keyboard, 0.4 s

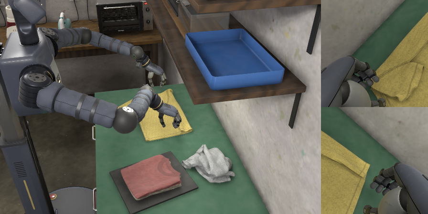R 21 974 1288, 0 100 0, 98 0 22, 34, tips 15 23 124, 21 72 125, 4 71 125, -12 72 121, -28 73 109. L -40 970 1649, 0 100 0, -100 0 3, 33, tips 15 -23 124, 21 -70 125, 4 -71 126, -13 -71 122, -28 -74 110. Base. Camera 1856, -1 56 83, 100 2 0

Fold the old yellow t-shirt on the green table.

R> a31 f1 s3 x11 thumb 0 7 -2 index 0 -4 0 middle 0 -3 0 ring 0 -3 0 little 0 -1 0 L> a48 r1 s23 q4 x10 thumb 1 -3 0 index 0 3 -1 middle 0 2 -1
